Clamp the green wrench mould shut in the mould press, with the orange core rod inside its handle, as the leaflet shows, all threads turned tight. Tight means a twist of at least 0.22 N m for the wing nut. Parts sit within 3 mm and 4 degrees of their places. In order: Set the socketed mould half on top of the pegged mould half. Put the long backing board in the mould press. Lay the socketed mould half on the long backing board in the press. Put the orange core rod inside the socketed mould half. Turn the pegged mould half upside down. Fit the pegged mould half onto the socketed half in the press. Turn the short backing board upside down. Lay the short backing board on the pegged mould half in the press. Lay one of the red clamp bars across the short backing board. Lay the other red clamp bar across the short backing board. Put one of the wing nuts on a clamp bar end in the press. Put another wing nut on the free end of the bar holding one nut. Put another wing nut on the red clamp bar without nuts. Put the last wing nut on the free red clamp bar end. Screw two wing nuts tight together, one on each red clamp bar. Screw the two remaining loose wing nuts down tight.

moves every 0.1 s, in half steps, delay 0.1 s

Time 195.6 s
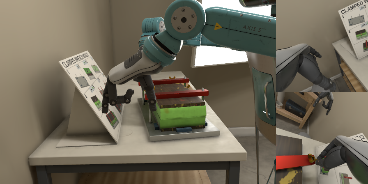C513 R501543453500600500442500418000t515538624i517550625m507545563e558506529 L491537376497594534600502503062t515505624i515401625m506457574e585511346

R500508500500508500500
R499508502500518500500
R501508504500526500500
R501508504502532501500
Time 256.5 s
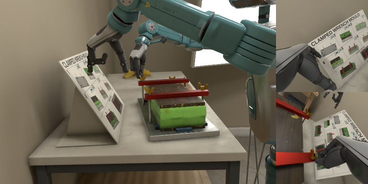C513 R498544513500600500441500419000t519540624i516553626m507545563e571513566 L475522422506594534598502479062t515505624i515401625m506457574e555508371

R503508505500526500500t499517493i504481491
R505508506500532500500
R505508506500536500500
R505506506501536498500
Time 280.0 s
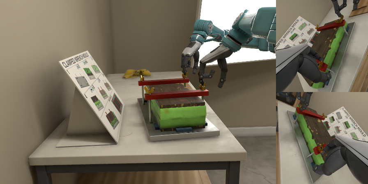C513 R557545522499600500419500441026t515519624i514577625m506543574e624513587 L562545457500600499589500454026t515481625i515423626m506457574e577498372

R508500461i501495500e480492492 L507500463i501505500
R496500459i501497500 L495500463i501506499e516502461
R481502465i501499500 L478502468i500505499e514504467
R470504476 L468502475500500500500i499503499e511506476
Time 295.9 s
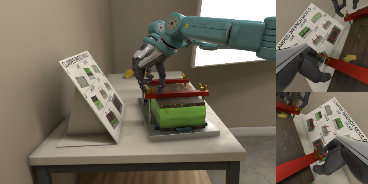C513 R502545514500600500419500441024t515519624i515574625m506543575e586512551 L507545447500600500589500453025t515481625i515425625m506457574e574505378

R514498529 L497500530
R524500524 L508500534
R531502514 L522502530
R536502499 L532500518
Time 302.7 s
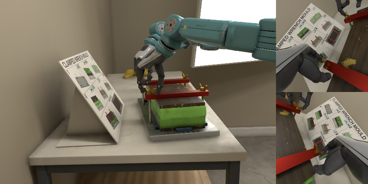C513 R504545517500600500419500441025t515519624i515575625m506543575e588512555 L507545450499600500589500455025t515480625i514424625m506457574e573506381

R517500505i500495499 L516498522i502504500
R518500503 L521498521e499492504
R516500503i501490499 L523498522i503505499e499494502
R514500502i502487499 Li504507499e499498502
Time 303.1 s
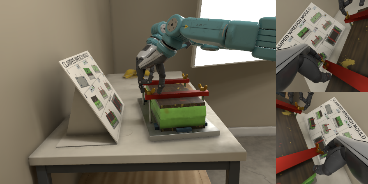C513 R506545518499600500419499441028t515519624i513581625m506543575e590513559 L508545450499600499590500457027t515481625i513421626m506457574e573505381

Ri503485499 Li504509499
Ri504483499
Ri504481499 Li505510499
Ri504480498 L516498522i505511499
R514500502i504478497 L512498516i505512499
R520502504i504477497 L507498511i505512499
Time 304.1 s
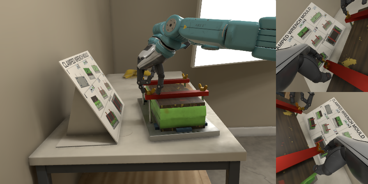C513 R508545518499600500419499442031t515519624i513587625m506543575e592512561 L507546449500600500590500455024t515481625i517427625m506457574e573505381

Ri506462493 Li502506500
Ri506460492 Li501504500
Ri506457491 Li501502500
R512500502i507456490 Li500502500
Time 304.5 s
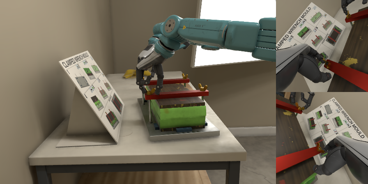C513 R508545518498600499419498442031t515519624i512587625m506543575e592513561 L506546449500600500589500455022t515480625i518431625m506457574e573505381

R501500502i507455489 Li500501500
R504502501i507457489 L510498503i499500500
R517502499
R527500500 Li499500500
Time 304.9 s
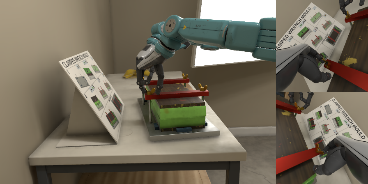C513 R506545517499600499419499442027t515519624i513579625m506543574e590513559 L507546449500600500589500455023t515480625i517429626m506457574e573505381

R530500497 Li499499500
R528500496i507462489 Li499499500
Li499498500
Li499498500
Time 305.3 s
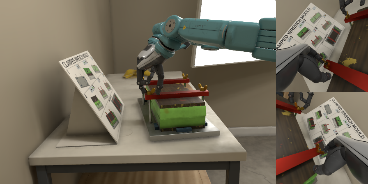C513 R507545518498600500418498443029t515519624i514582626m506543574e591513560 L507546449500600500589500454023t515480625i515429625m506457574e573505380

Li500497500
Li500497500
hold
hold
Li500499500
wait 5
R525502493
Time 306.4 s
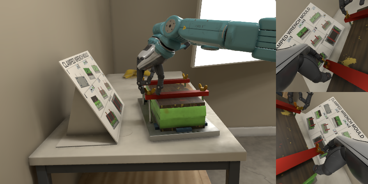C513 R507545518498600500418498443028t515519624i515582626m506543575e591513561 L507546449500600500589500454025t515480625i515425625m506457574e573505380

hold
Li501501500
hold
Li500501500
hold
hold
hold
hold
Li500501500
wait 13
Ri504460488
hold
Li501501500
hold
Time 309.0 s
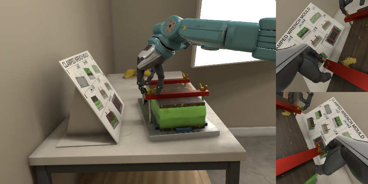C513 R507545517498600500418498443028t515519624i513582625m506543575e591513561 L507546449500600500589500454025t515480625i515426625m506457574e573505380

hold
Li500501500
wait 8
Li499500500
hold
hold
R506500500
R495496503 L506492502
R496478505i507463489 L504478501i501500500
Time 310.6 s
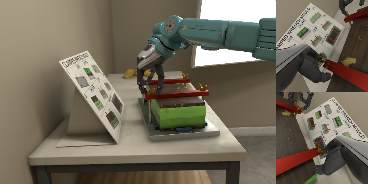C513 R506545517499600499418499442027t515519624i513579625m506543574e591513559 L507546449500600500589500454025t515480625i515426625m506457574e573505380

R508460507t500495500i506471491 L506460500t500502500i501498500
R529442513t500490500i505479494 L521448492t500508500i501492500
R555434517t500485500i502486497 L537442480t500513500i500487500
R568444525t500484500i498524506e543478557 L551448470t500517500i500484500
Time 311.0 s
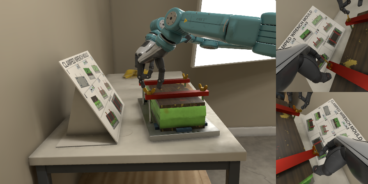C513 R507539519500600500419500441019t515516624i519556620m506543575e590510558 L509539449500600500589500454028t515482625i515423626m506457574e574502380

R573458529i496535506 L560460460t500514500i500487500
R583460530i496532503 L570458457e532472437
R587456531i497519499 L574454458
R584458532 L572458457
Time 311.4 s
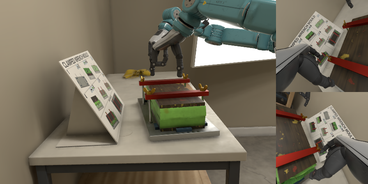C513 R523529525499600500419499441049t515500624i517586626m506543575e601506571 L521529441499600500589501454053t515499625i515407626m506457574e579497368

R580460531 L568462456
R570466526 L558466461
R555472519 L546472472
R530484511 L526486485
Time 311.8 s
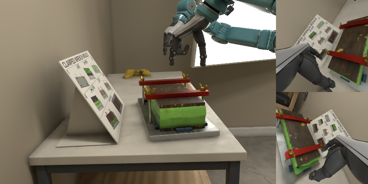C513 R540520531499600500419499441054t515499624i515594625m506543575e612505580 L536520432499600500589501454055t515501625i515406626m506457574e587494357

hold
L500500500
hold
hold
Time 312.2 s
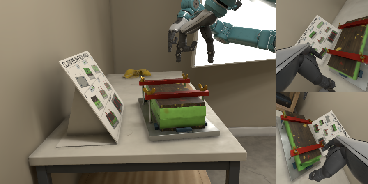C513 R544518532500600500419499441054t515499624i515594625m506543575e615505582 L539519430499600500589501454055t515501625i515406626m506457574e588493355

hold
hold
hold
hold
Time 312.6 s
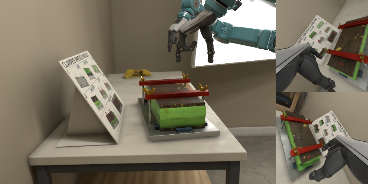C513 R544518532500600500419500441054t515499624i515594625m506543575e615505582 L539518430499600500589500454055t515501625i515406626m506457574e588493355

hold
hold
hold
hold
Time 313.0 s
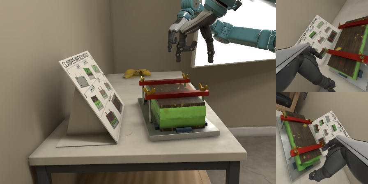C513 R544518532500600500419500441054t515499624i515594625m506543575e615505582 L539518430500600500589500454055t515501625i515406626m506457574e588493355

done
